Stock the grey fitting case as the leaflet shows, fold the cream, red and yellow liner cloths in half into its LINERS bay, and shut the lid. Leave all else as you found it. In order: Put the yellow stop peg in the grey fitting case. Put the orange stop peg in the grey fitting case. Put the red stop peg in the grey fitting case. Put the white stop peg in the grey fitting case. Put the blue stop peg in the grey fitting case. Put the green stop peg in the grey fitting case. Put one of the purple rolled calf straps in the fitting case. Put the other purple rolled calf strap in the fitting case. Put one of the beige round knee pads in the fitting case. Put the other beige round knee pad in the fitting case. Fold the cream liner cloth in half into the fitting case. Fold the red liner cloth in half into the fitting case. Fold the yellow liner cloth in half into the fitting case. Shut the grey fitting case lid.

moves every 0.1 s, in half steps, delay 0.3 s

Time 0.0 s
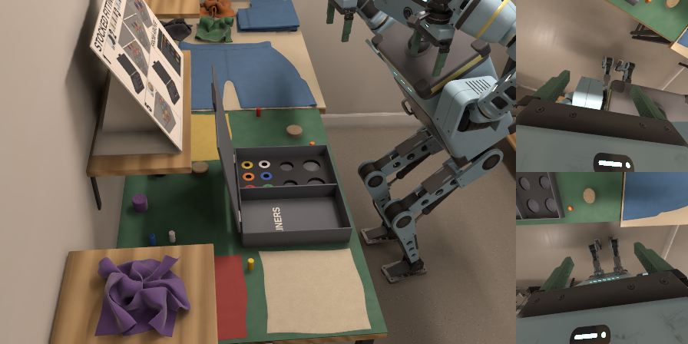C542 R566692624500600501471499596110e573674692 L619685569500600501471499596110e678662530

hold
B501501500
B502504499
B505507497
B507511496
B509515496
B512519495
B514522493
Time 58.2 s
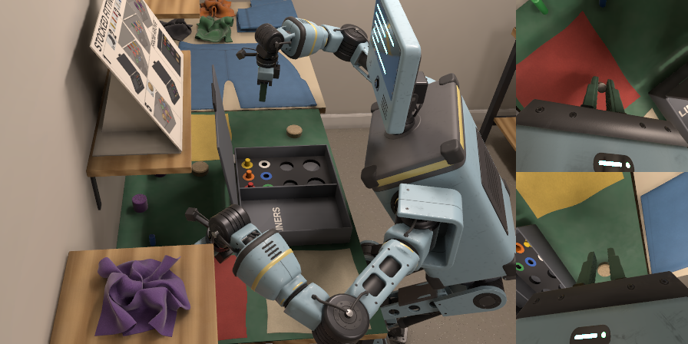C542 R510748614495600500504500600022e581712646 L473763457469590529569501573015e546733394

L591478528500486500500
L589480535500486500500
L583482540500484497500
L561488548500484497500e476488515
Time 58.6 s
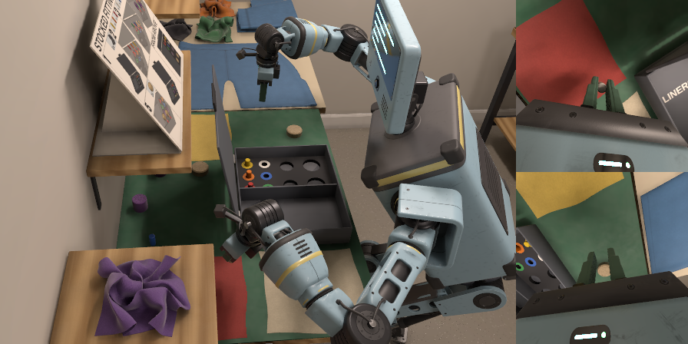C542 R510748614495600500504500600022e581712646 L491759458466590526561501579015e555732387

L540494560502482499500e455488530
L525496580502480499500e426488554
L518498597500480500500
L513500606500480500500
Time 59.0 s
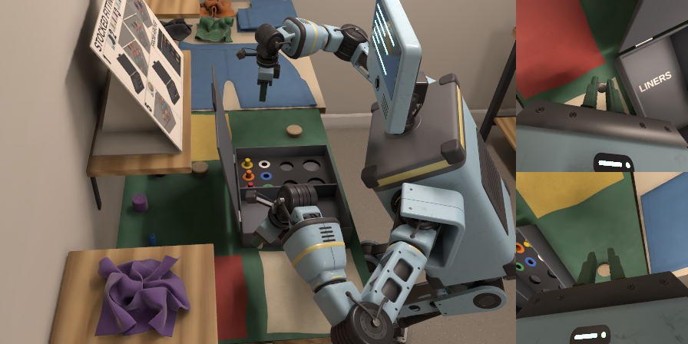C542 R510748614495600500504500600022e581712646 L506756468464591521551500586015e555730387

L509500602503482500500
L506498563503490500500
L502498522
hold
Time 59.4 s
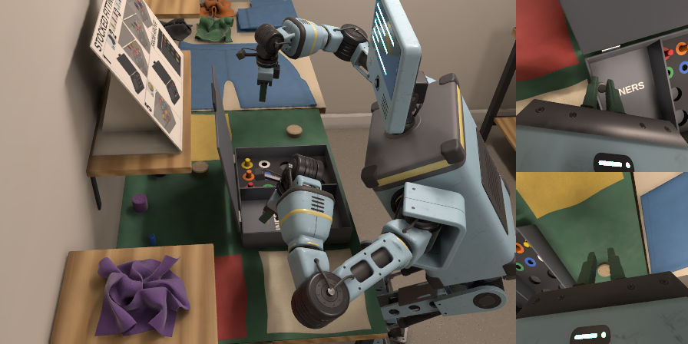C542 R510748614495600500504500600022e581712646 L510756489461591515537500593015e536727404

L502502499500500500500
L500502500
L501500507500498500500
L502500540500494500500
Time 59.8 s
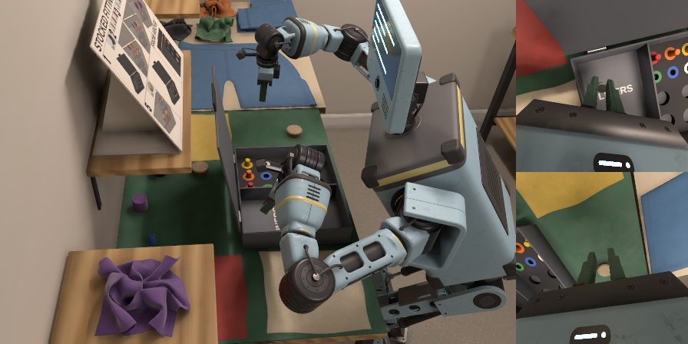C542 R510748613495600500504500600022e581712646 L511755494460591515535500594015e529727412

L506500576500490500500e455482587
L507500593500490500500
L509500594500490500500
L508502590500490500500e474466597
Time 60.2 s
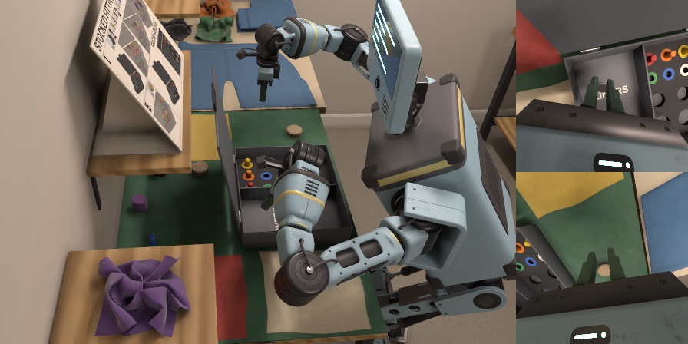C542 R510748613495600500504500600022e581712646 L511756500460591513532500595015e527726416

L506502589501492502500e485458591
L505502584503492500500
L504504580502492499500
L500504575500492500500
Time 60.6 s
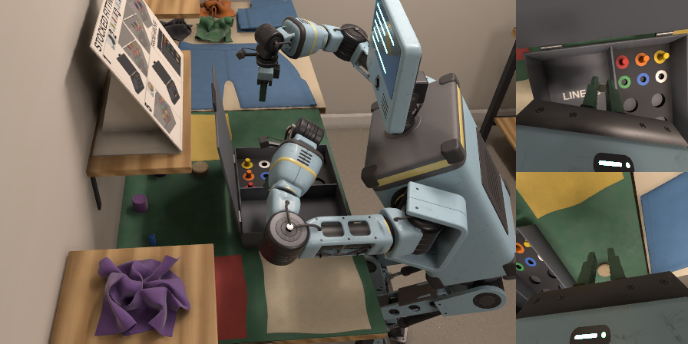C542 R510748614495600500504500600022e581712646 L512756521459591510524501597015e518721439

L502504571500492500500
L501504567501492502500
L499504561501494502500
L498504557500494500500e509496558
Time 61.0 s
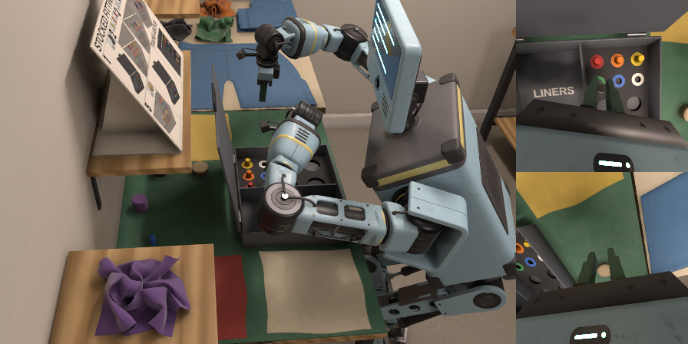C542 R510748614495600500504500600022e581712646 L513757538459591507518500598015e516718458

L496506555500494500500e511496554
L495510554e511502551
L495518551e511506548
L495526541
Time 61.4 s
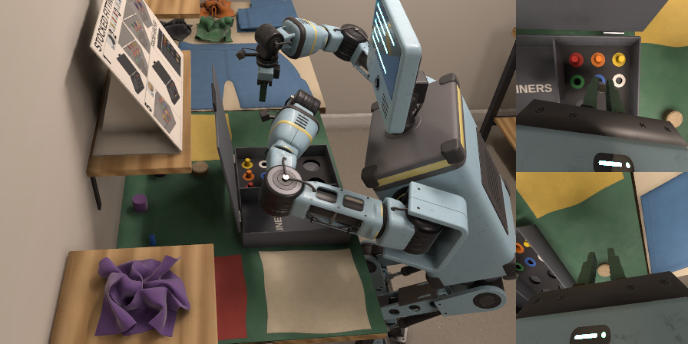C542 R510748614495600500504500600022e581712646 L512758551458591505512501599015e518718473

L496532532
L497540518
L498542507
L500528503
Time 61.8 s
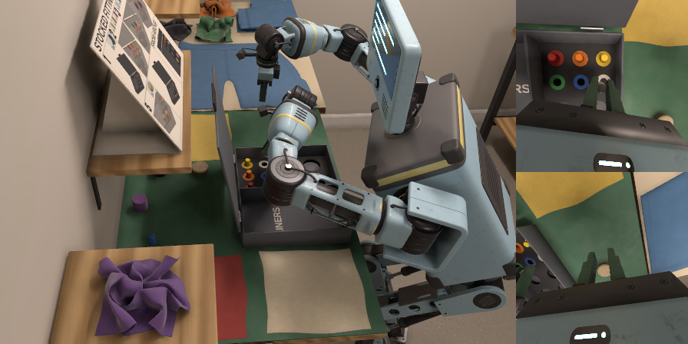C542 R510748614495600500504500600022e581712646 L511762561458591504511501599015e520719483

hold
L500500500
hold
hold
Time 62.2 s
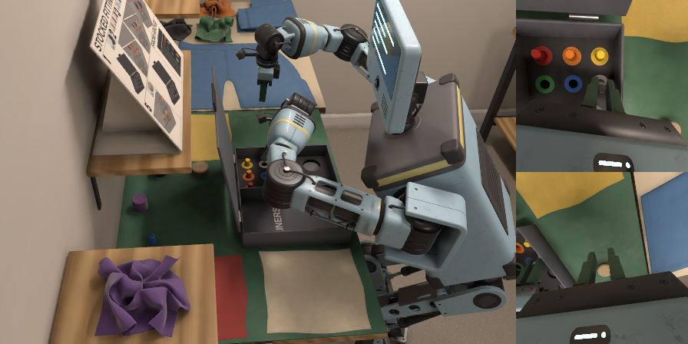C542 R510748614495600500504500600022e581712646 L511769563458591504511500599015e520724485

L500504500
L500506500
L500508500
L500510500
L500512500
L498512501
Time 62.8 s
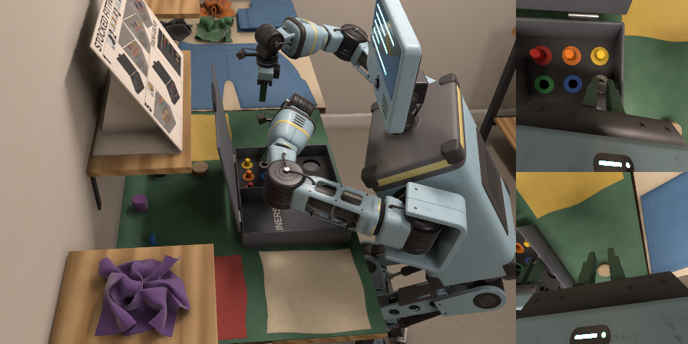C542 R510748614495600500504500600022e581712646 L511770563458591504511500599015e520724485

L500512500
L500510500
L500514500
L500516500
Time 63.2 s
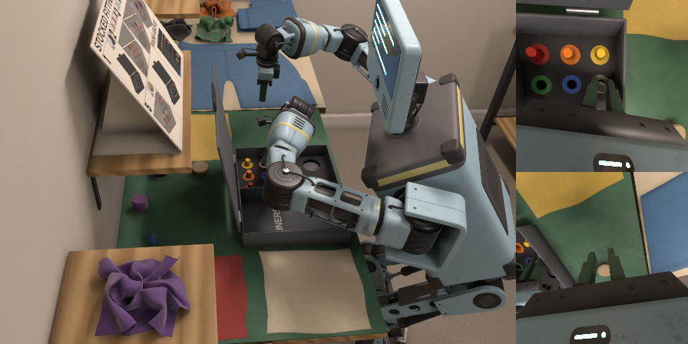C542 R510748614495600500504500600022e581712646 L511772563458591504511500599015e520725485

hold
L500518500
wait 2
L500510500
L500502500
L502498499e501490502
L502494499
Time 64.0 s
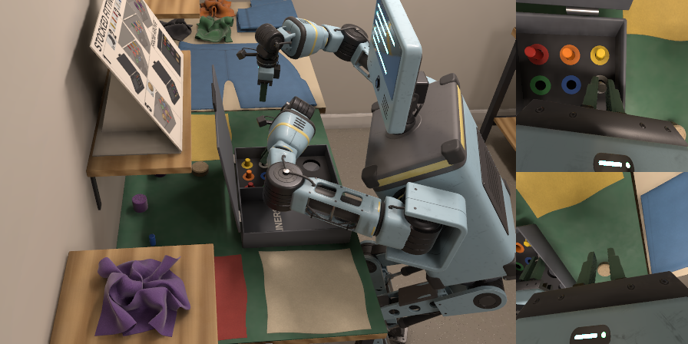C542 R510748613494600500504500600022e581712646 L511772563457590505511500599015e520726485

hold
hold
hold
hold
